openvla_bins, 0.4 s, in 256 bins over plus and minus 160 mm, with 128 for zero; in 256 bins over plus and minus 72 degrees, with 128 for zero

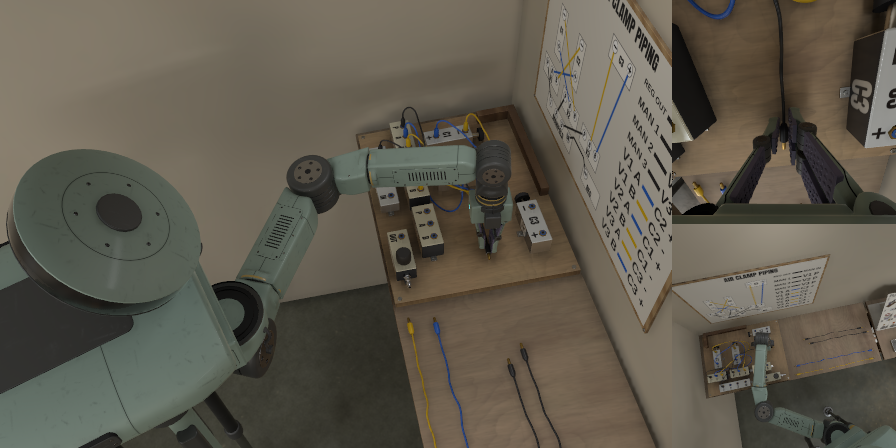R 336 37 1521, 12 63 76, 99 -7 -10, 11. Base. Camera 1326, -12 -59 -80

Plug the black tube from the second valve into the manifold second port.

90 59 99 154 149 148 0 128 128 128
